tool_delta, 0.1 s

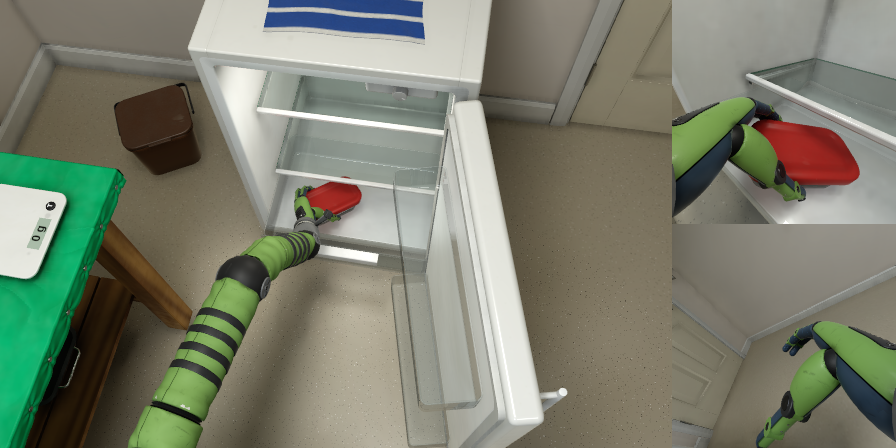R 328 1158 75, 29 47 84, 93 7 -36, 118, tips 15 -28 141, 23 110 144, 6 110 144. L -143 1635 831, 44 78 44, 65 6 -76, 88, tips 16 5 147, 23 -101 143, 6 -94 144. Camera 1776, -6 90 43, 100 7 0

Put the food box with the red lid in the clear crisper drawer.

R500500500 L501496512502499498456t501479502i498529500m499515498
